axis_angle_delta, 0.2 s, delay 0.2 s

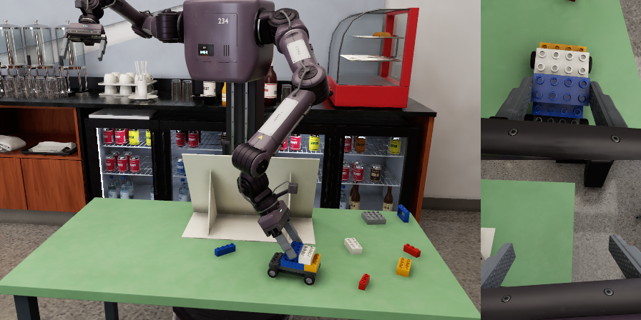R 345 -395 545, 60 28 -75, 46 -89 4, 110. L 451 412 77, -7 57 -82, 99 11 -1, 63. Base. Camera 1428 721 633, -86 -42 -29, -44 90 1

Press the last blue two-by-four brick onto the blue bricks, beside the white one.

right position: 0.0 -0.1 0.0; rotation: -0.73 -0.68 -0.02 0.1
left position: -0.1 -0.1 -0.7; gripper: 5.2
base: 0.0 0.0 0.0
